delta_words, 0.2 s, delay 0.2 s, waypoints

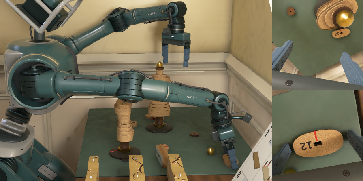R 316 627 1379, 26 97 0, 1 0 -100, 109. L 156 373 1738, 0 100 0, -72 0 69, 92. Base. Camera 644, 0 27 96, 100 0 0

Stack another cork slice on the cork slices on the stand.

R down 1 tipleft 1 close 21 L right 0 B499500500
